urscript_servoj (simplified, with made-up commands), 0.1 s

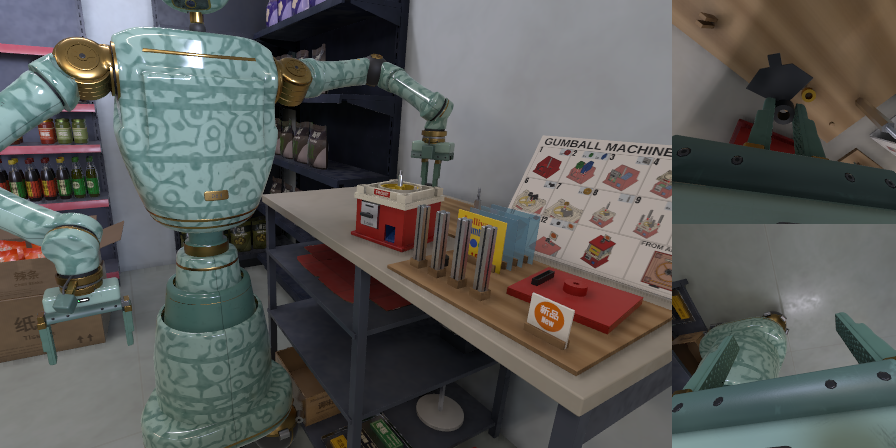R joints 33 54 -64 105 73 -85 73, 359 -293 706, 0 0 -100, 0 -100 0, 110. L joints 50 106 -66 105 118 -78 -41, 300 577 933, 0 1 -100, 90 44 0, 21. Torso joints 323. Base. Camera 1113 -237 1143, -82 50 -29, 52 86 3
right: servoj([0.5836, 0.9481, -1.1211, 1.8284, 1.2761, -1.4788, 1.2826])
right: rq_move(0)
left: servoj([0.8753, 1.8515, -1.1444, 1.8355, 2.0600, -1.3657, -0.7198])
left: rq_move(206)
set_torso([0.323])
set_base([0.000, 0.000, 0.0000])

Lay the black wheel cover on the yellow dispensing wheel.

left: servoj([0.8974, 1.8407, -1.0853, 1.8917, 2.0876, -1.4604, -0.9085])
left: rq_move(255)
set_base([0.000, 0.000, -0.0001])
